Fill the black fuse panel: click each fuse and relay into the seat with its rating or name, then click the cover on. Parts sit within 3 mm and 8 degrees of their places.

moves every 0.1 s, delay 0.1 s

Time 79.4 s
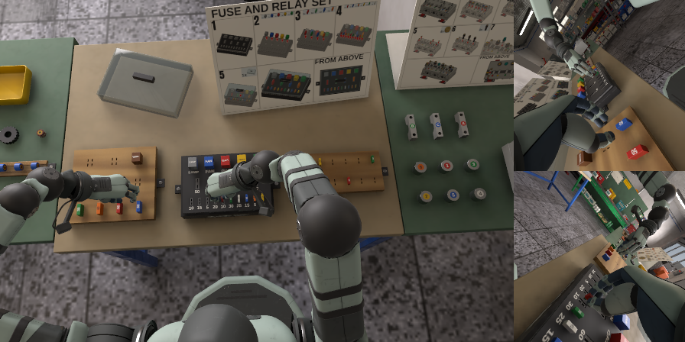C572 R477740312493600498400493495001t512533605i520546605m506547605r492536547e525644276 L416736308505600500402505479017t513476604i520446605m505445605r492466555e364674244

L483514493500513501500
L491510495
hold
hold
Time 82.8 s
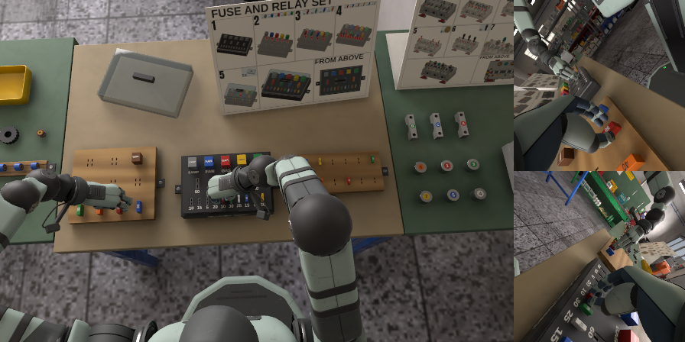C572 R477745312497600500400497499000t513534604i520546605m507547605r492537547e522645277 L410747306504600500400504494017t513476604i520446605m505445605r492466555e364675247

Ri497488495 L501501500
hold
hold
hold
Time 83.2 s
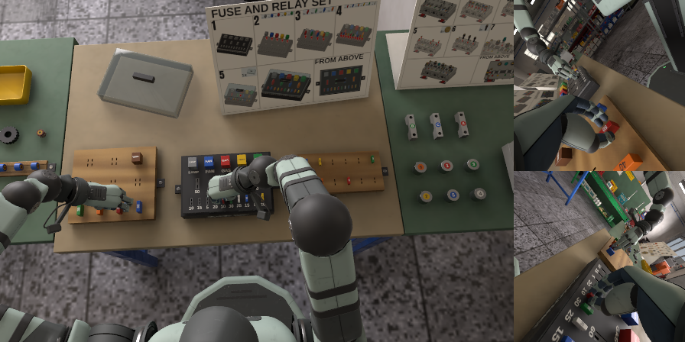C572 R477745312497600500400497498000t512535604i520547606m506547605r492537547e522645277 L410748306504600500400504494017t513476604i520446605m505445605r492466555e364675247

R501505499t502517492i498491496m498492496 L500499500
R500501499t501506498i499497499m499497499 Lt500499500i500501500m500502500
R500500499t500499500i500501500m501500500 L500499500t500496500i500504500m500505500
Rm501501500 L500499499m500505500
Ri500501500m501501500 Lt500496500i500504500m500505500
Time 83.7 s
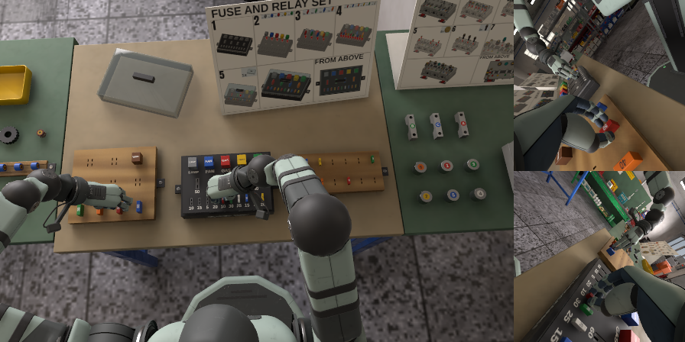C572 R477745312498600499400498499001t512534604i520547606m506548605r492537547e522645276 L410748307504600500400504494015t513475604i520447605m505447605r492466555e364675247

Rt500500499i500501500m500501500 Lt500496500i500504500m500505500
Rt500497500i500503500m500503500 Lt500496500i500504500m500505500
Ri500503500m500504500 Lt500501500i500505500m500501500
Rt500497500i500503500m500503500 Lt500498499i500501500m500502499
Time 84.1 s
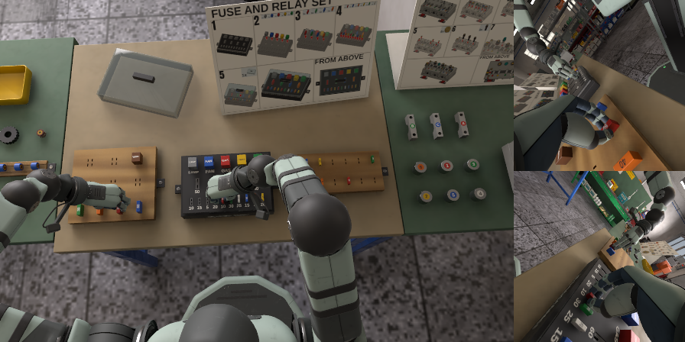C572 R477745312498600499400498499004t512532604i520549606m507550605r492537547e521645276 L410748307504600500400504494007t513471605i520451605m506452606r492466555e364675247

Rt500497500m500500499 Lt501492497i499502498m499504497r500500499
Rm500498500 Lt501485495i499504498m499506497r500500497
R501498499t500495500i500502500m500499500r500500501 L501499499t501485495i499505498m499507497
R502493499t500493501i500503500m499501501r500499504 L501496499
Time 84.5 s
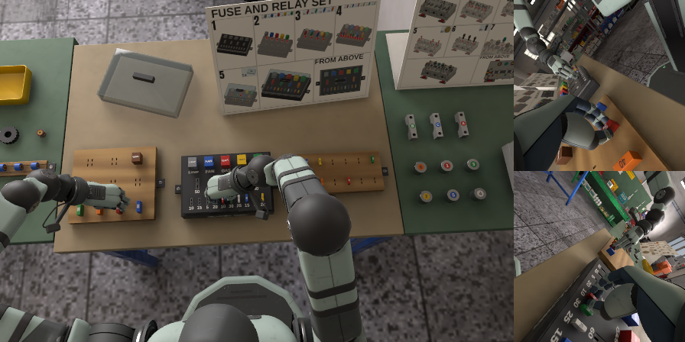C572 R477745312498600499400498499008t512531604i520551605m507552605r492537547e521645276 L410748307504600500400504494005t513470604i520452605m505453605r492466554e364675247

R503486500t500492501i500501500r500497505 L501491499i499506498r500500498
R510481503500500501500t501493501m499501500r500498506 L502483498r500500498
R520479507i500499500 L504476499r500500498
R533485512500499501500t500501500r500500503 L509470501
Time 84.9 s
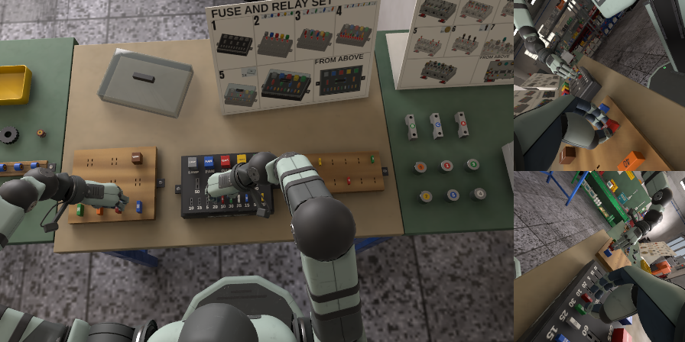C572 R478740313498600499400498499016t512524604i520553606m506552606r492534552e524643274 L410745307504600500400504494004t513470604i520452605m505453605r492466552e364674246

R542492517500499501500t500503500 L517467504r500500498e506489504
R547498519 L530473509
R548499519500499501500r500500501 L541484512
R547500518500499501500 L546493513r500499498
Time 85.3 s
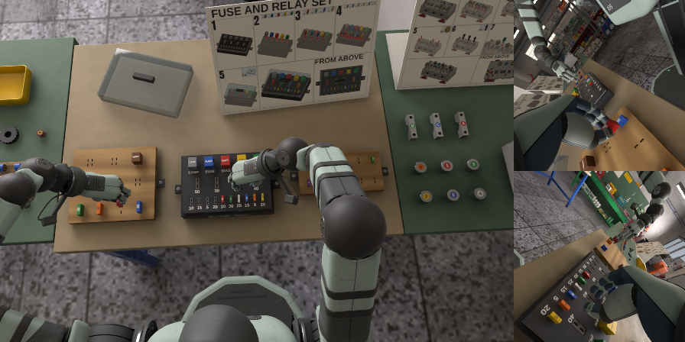C572 R494736319496600499400496498015t513525605i520553605m505552605r492534555e534642276 L417733309504600500400504494004t513470604i520452605m505453605r492466549e367669247

R547499518500499501500 L547498514
R547499518500500501500 L547499514
R547499518500500501500 L547499514
R546500518500499501500 L546500513501499499500r500499499
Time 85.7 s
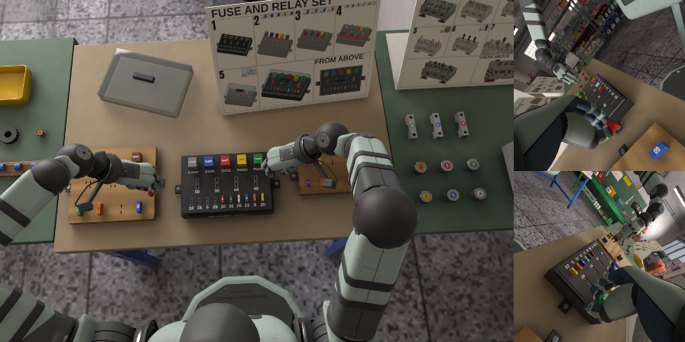C572 R514736327494600499400494496014t513526605i520553605m505552605r492534555e547647280 L436731315503600500400503494004t513470604i520452605m505453605r492465548e374665259

R546501518500499501500 L545502513
R542506517500500501500 L538505511e522503526
R537513514500500501500 L530508508e518506522
R524518509 L517511505
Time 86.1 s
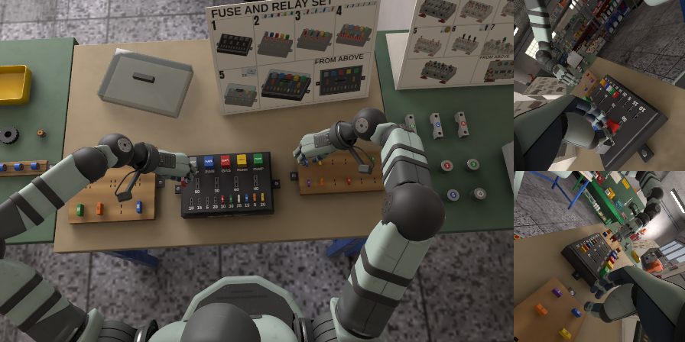C572 R533737335493600498400493496014t513526605i520553605m505552605r492534555e560655283 L454732321504600500400504494004t513470604i520452605m505453605r492464547e384664270

R512518505500499500500 L508511502
R503512501 L502507499
R500504499
hold
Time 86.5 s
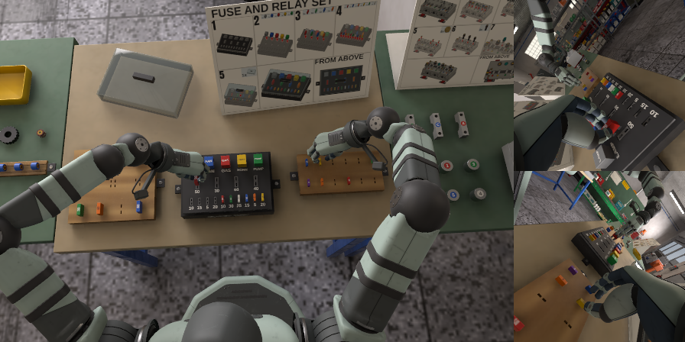C572 R541744338492600498400492495014t513526605i520553605m505552605r492534555e565662287 L460736323504600500400504494004t513470604i520452605m505453605r492464547e388666274

hold
hold
hold
R499499499 L499500500
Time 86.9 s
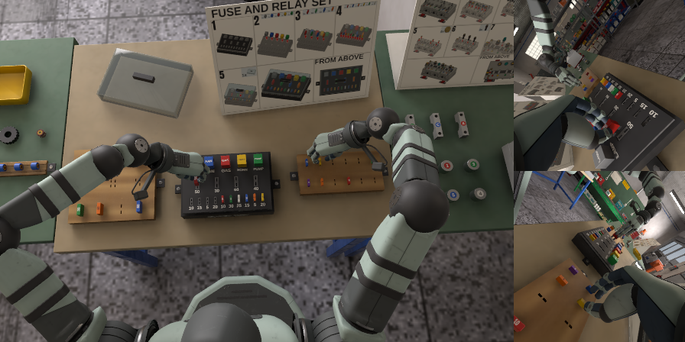C572 R541744338492600498400492495014t513526605i520553605m505552605r492534555e565662287 L460736323504600501400504494004t513470604i520452605m505453605r492464547e387666274

R498499499 L498500500
hold
hold
hold
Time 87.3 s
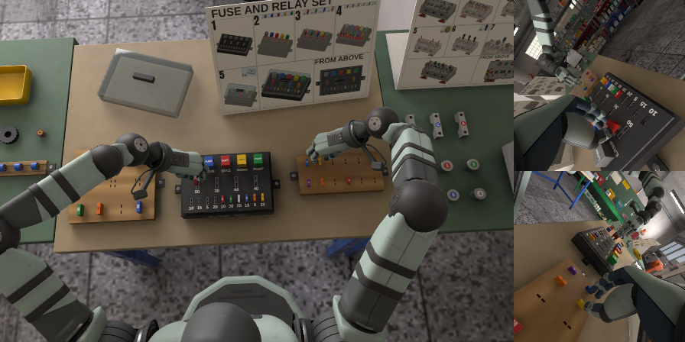C572 R540744338492600498400492495014t513526605i520553605m505552605r492534555e565662287 L459737323504600501400504494004t513470604i520452605m505453605r492464547e387666274

R500502499 L499505497500503500500
R500504499 L499510496500506499500
R500505500 L499510497
R500505500 L499507498500502500500
